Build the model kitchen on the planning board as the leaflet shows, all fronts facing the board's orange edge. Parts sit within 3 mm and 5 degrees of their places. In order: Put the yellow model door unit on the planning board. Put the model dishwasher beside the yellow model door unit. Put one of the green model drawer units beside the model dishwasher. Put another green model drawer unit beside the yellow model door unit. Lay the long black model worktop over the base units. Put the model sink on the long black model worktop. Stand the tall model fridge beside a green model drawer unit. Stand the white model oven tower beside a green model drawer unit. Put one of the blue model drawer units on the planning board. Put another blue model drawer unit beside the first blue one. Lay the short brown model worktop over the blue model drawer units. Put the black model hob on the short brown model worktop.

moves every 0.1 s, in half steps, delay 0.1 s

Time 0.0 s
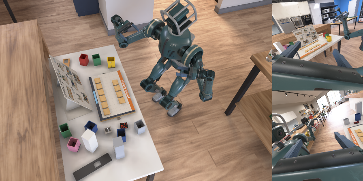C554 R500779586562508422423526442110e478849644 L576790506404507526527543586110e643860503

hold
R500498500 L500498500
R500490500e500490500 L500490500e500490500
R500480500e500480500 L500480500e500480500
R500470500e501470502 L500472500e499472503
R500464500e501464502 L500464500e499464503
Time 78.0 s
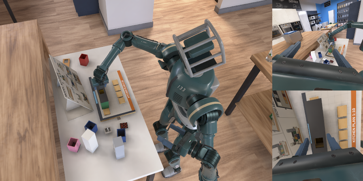C554 R441822494487596526590501543060e490749538 L535729360420507560557543570110e596798332

R503498476506464504500e494492489
R502498474506464504500e494490489
R502496472506462504500
R502498474506462504500
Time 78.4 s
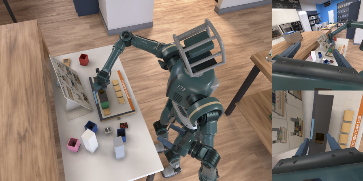C554 R442822488477594525575501566060e489747537 L535729360420507560557543570110e596798333

R502498474504464505500
R502498474504464505500
R502496472504462505500
R502496472504464505500
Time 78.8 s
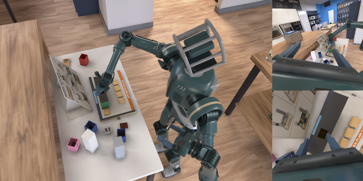C554 R442821482467592520554501584060e489747536 L535729360420507560557543570110e596798332

R502498472504464507500
R503498472502462508500
R503498472502464506500e499492498
R503498472502464506500
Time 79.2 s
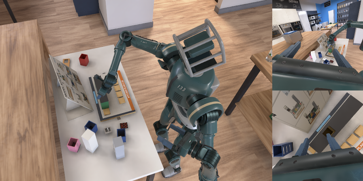C554 R442821477459590513532500595060e489747536 L535729360420507560557543570110e596798332

R503496470501464508500
R503498472501464508500
R503498472500462506500
R503498472500462506500
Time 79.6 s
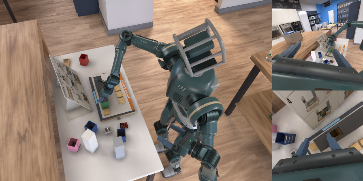C554 R443820470451587501501500600060e489746537 L535729360420507560557543570110e596798333

R505496469500464506500
R505496469498464507500
R505496469498464507500e504496505
R505498471498464507500e504496505
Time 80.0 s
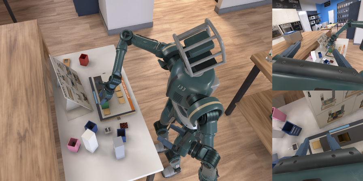C554 R444820464449585488478500597060e490746538 L535729360420507560557543570110e596798333

R505496469498462507500e504494505
R505496469496462506500
R507498470496464506500
R507498470496464506500
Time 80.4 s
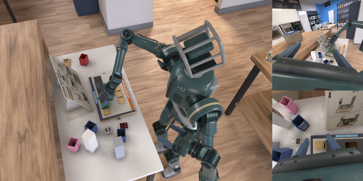C554 R445819457451582471449500586060e491745539 L535729360420507560557543570110e596798331

R509496468496462506500
R507496470496464506500
R507496470496464506500e499490496
R509498470495464504500e495484491
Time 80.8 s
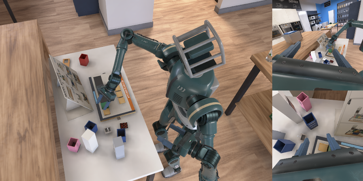C554 R447818450458579456427499569060e491744539 L535729360420507560557543570110e596798331

R509496468493462504500
R510498472493462504500e498496494
R510498472495464504500e498504492
R511496469495464504500e495504491
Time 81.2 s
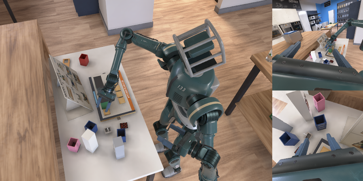C554 R449818444470576443411500546060e490743538 L535729360420507560557543570110e596798331

R509492470493462504500e496508493
R510498474492462502500
R512498473492462501500
R512496473492462501500
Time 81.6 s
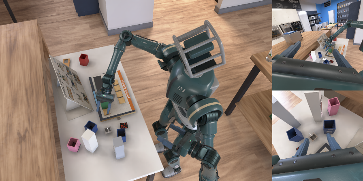C554 R451817437486572433402500520060e489749536 L535729360420507560557543570110e596798331

R513502475492462502500
R512504473492462502500
R512512473494464500500
R512520473494464500500
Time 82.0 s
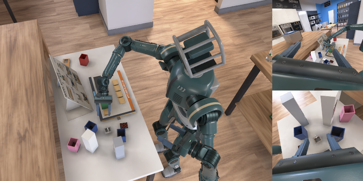C554 R453818431505569428400500493060e488759533 L535729360420507560557543570110e596798331

R513542475494464500500
R512560479494468500500
R506566487496480499500
R503558495
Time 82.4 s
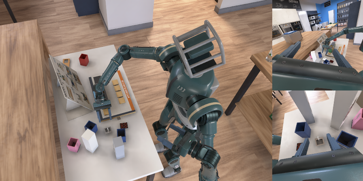C554 R455829427522566428404500471060e487770524 L534729360420507560557543570110e596798331

R502534499
hold
hold
hold
R506522486500498500500
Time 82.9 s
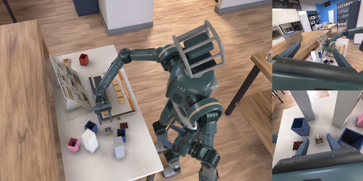C554 R456833427522566428404500471060e487773523 L535729360420507560557543570110e596798331

R512546473
R513550468
R510542474502500499500
R508532479
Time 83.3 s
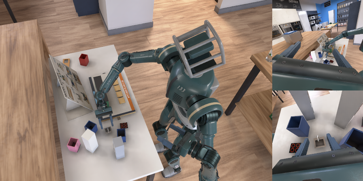C554 R458841422523566428405500470060e488778516 L534729360420507560557543570110e596798331

R506526486
R502512493
hold
hold
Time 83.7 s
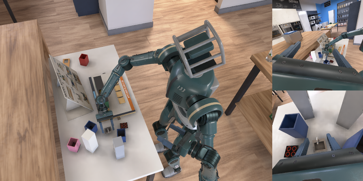C554 R459846419523566429405500470060e488780513 L535729360420507560557543570110e596798331

R500500500
R500500500500500500460
R500500500500500500460
R500500500500500500460
R500500500500500500460
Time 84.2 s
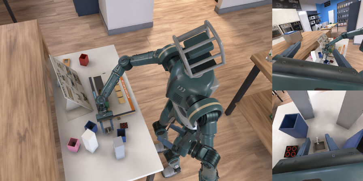C554 R459846419523566429405500470042e488780513 L535729360420507560557543570110e596798331

R500500500500500500462
hold
hold
hold
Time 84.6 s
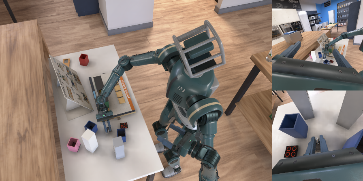C554 R459846419523566429405500470011e488780513 L535729360420507560557543570110e596798331

hold
hold
R500494500
R500468500
R498438501500502500500
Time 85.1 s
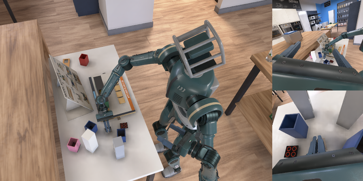C554 R459845419523566429405500470004e488779514 L535729360420507560557543570110e596798331

R493412511500508500500
R491402524500516500500
R485412538500526500500
R482430548500534500500e511436572
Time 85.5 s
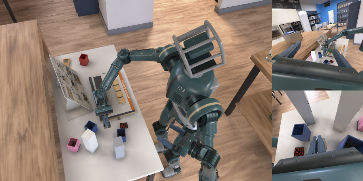C554 R457826422516566427402500478004e487766526 L535729360420507560557543570110e596798331

R481450552500538500500e515442565
R481466552500538500500e519452559
R482480554500538500500e520458550
R480486555499538498500e520458544
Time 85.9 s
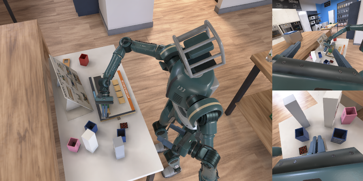C554 R453816434495566425400500506004e491755539 L535729360420507560557543570110e596798331

R480490555500538500500e519452538
R480492557500538500500e521448531
R482492554499536498500e519462527
R482492554499536498500e527490538
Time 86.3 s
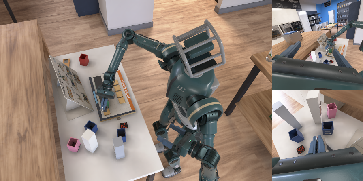C554 R449814446474566429406499534004e495746546 L535729360420507560557543570110e596798331

R482492556500538500500e531510543
R481494559502540499500
R479490559500540500500
R480492561500540500500
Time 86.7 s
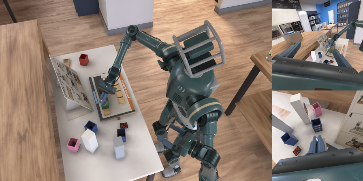C554 R446812458456566439419500558004e502750555 L535729360420507560557543570110e596798331

R480492561500540500500
R480494561500538500500
R482496561500538500500
R484496560500538500500
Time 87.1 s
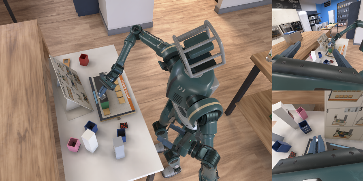C554 R442811471440566454439500579004e508753561 L535729360420507560557543570110e596798331

R484500560500540500500
R486508559500538500500e508500506
R488518548500530500500
R491526532500520500500
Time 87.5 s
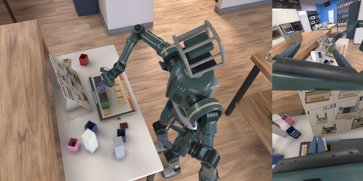C554 R439812484430565472463500593004e511753563 L535729360420507560557543570110e596798331

R497522516502510499500
R499508504
hold
hold
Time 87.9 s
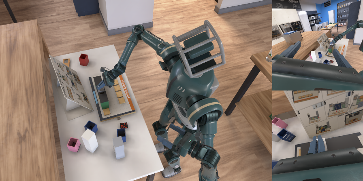C554 R438815487428566477469500595004e511754562 L535729360420507560557543570110e596798331

R501510502498500501500
R499522503
R499524503
R499518498497500499500
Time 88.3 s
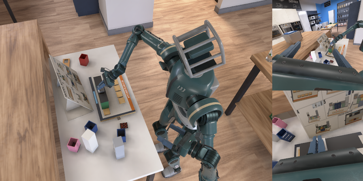C554 R438817487428565477470501595004e511755562 L535729360420507560557543570110e596798331

R499516498
R500516500500500500500
R500516500
R502516499
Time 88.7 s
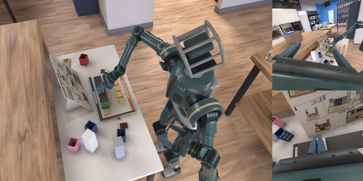C554 R438821487428565476470501595004e510757562 L535729360420507560557543570110e596798331

R502510499
hold
hold
R500504500500500500525
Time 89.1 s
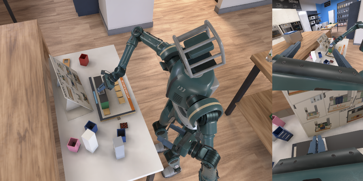C554 R438823487428565476470501595004e510757561 L535729360420507560557543570110e596798331

hold
hold
hold
hold
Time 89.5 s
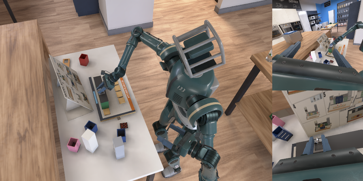C554 R438823487428565476469501595029e509758561 L535729360420507560557543570110e596798331

hold
R505492503
R512482505
R520470508
R528462510
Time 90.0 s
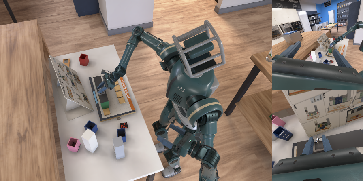C554 R440821488428565476469501595029e512756563 L535729360420507560557543570110e596798331

R531460511
R526464508
R516476505
hold
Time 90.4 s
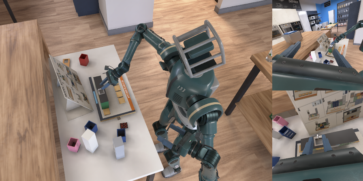C554 R446813490428565476469501595029e517754567 L535729360420507560557543570110e596798331

R500498500
hold
hold
R507498475500490500540
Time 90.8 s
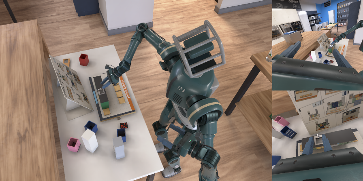C554 R446812490428565476470501595029e517754567 L535729360420507560557543570110e596798331

R513494448500478500540
R518490427498470501540e473496481
R522488417498466501535e467492477
R524488412500462500500
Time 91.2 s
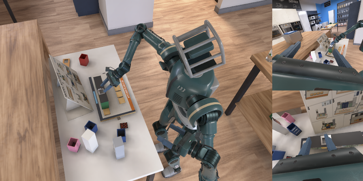C554 R449811478433565464454501589054e512753564 L535729360420507560557543570110e596798331

R523490415501462502500
R524490412499462503500
R525490414498462501500
R525488414498462501500e460486460
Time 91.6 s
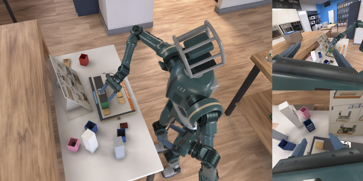C554 R454809459445564447431501573076e504753557 L535729360420507560557543570110e596798331

R525488414500462500500e456478453
R527488414500462500500e456480449
R527490416498462501500e461476443
R528490417498462501500
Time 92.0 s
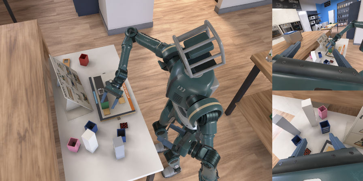C554 R458806443459564435415500553076e497750549 L535729360420507560557543570110e596798331

R528490417500462500500
R528490417500462500500
R526490418498464501500
R524490419498464501500e474488426
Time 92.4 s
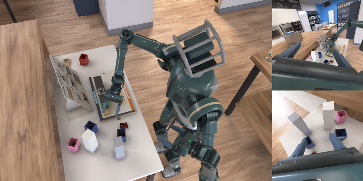C554 R465804423482564425403500524076e487739530 L535729360420507560557543570110e596798332

R525490421500464500500e478528440
R529490419500462500500
R529488421498462501500
R529488421498462501500
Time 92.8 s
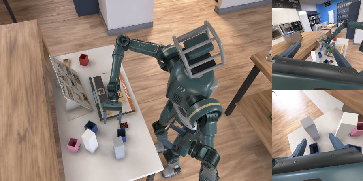C554 R470802405502564423400500497076e482748517 L535729360420507560557543570110e596798331

R528490424498464501500
R522492438498470501500
R515494455498478501500
R507496477498488501500
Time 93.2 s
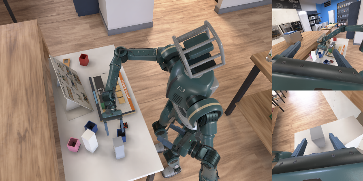C554 R475800390521563426404500473076e481756503 L535729360420507560557543570110e596798331

hold
hold
R501500502
R502504499
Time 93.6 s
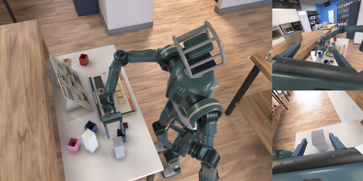C554 R476800389524563426405500469076e481757502 L535729360420507560557543570110e596798331

R503520491
R507540481
R511552475
R511552475503500501500
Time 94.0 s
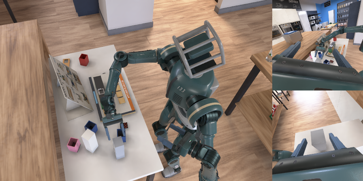C554 R477805386524563426405500469076e482761498 L535729360420507560557543570110e596798331

R508542479
R507532483
R505526488
R503520491
